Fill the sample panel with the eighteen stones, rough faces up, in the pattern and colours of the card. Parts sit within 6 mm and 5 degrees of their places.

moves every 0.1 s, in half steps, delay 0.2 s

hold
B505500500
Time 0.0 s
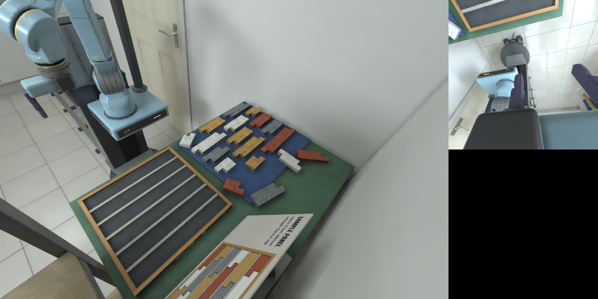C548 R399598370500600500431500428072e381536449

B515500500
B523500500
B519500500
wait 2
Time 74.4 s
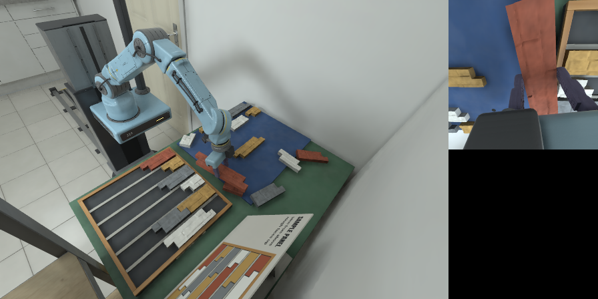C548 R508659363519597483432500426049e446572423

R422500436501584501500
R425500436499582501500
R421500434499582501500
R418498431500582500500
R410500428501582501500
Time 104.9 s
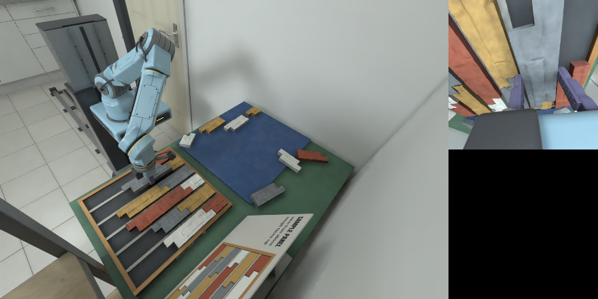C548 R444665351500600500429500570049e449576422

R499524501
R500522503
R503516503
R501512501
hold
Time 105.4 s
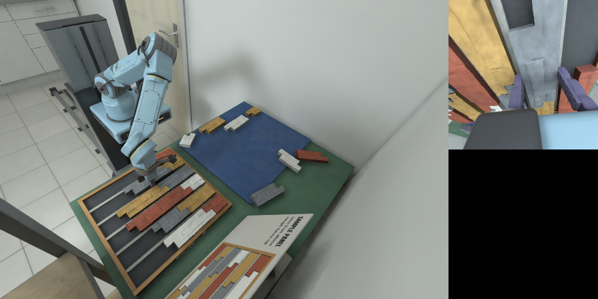C548 R444671351499600500429500571049e450579421

hold
hold
R501504501499500501514
R501504501499500501511
hold
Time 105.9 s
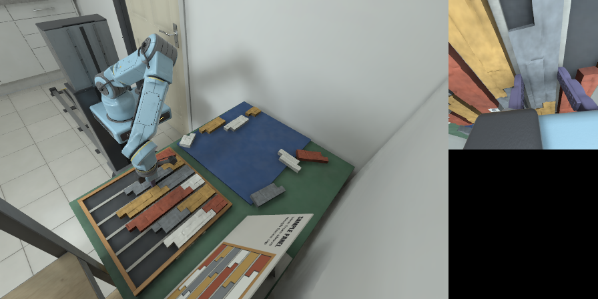C548 R444672351500600500429500571049e450579421

hold
R499490499e504502504
R501474499
R511458503501492501500
R528446510505476506500
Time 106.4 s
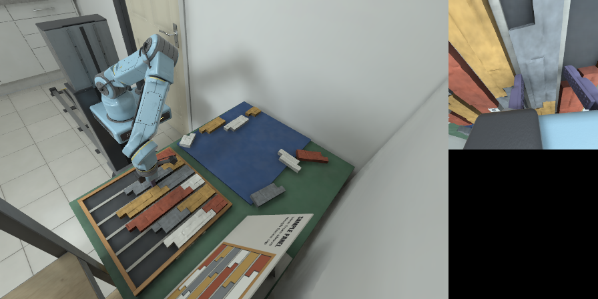C548 R445670351499600500429500571060e451578422

R557450518508456509500
R588472525509440513500
R606490530508428517500
R609498533506424519500
R605500532503422521500
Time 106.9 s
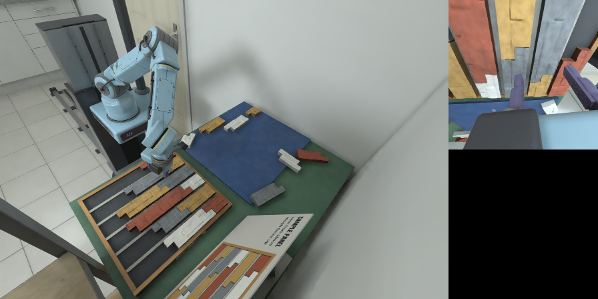C548 R462660357488599504406488533060e452576428

R606500527500418521500e540538529
R602500526498420521500
R601500524493420520500
R598500521491420519500
R597500523488420516500
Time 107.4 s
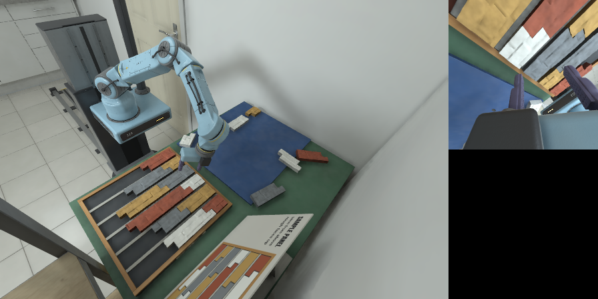C548 R490660364471595487413468461060e462586435

R598498521485420514500
R598498521484422512500
R600498520483422511500
R604498522480420508500
R605498523479420503500
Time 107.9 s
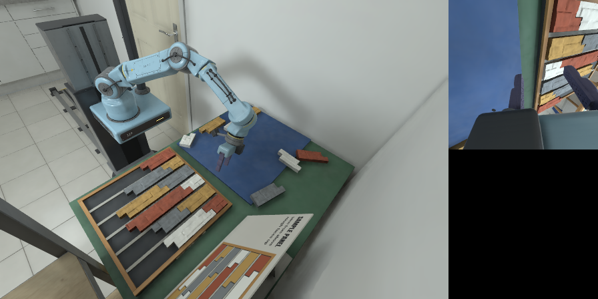C548 R517659370481587454467450420060e468592445

R608498523477418499500
R609498525478420496500
R612496528479420492500
R616496532482420489500
R620496534482418486500
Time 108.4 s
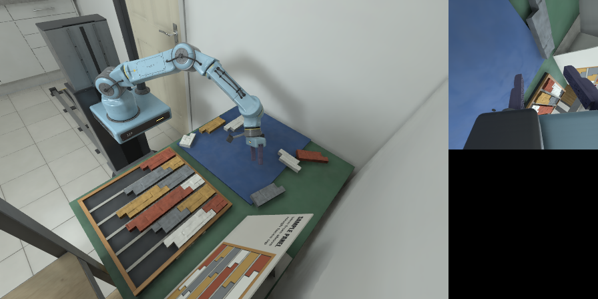C548 R547659378523575438527434430060e470594450

R615498533485426487500
R603500530489436485500
R592500527492444485500
R580510525495452486500
R567522520496460487500
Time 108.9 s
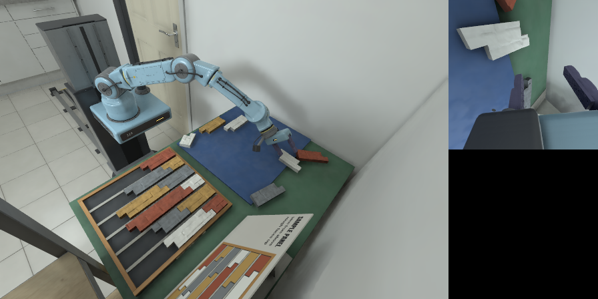C548 R576659387566563459555423468060e470602436

R541530509498474491500
R514528498502490496500
R501518499
R500510500501500499500
hold
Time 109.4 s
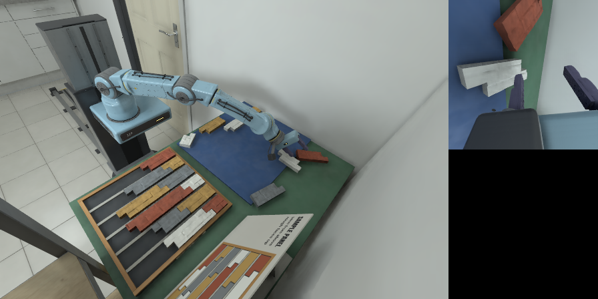C548 R586665390576559472555419480060e471616428

R500502500
hold
hold
R499510499
R496522496
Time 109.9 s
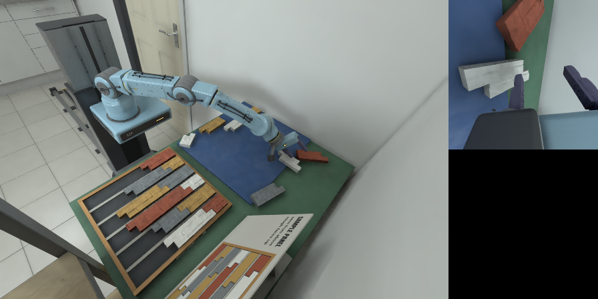C548 R586665390576558472555419480060e471616428

R499528496
R497522500
R488512508503500506500
R475512514505500512500
R462514521506500519500
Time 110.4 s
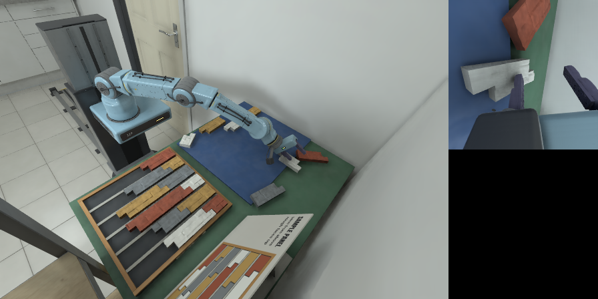C548 R585669390576559473556419480060e471617428

R456514526508500520500
R461514525506500519500
R469512520506500516500
R483500511
R493486504501498507500
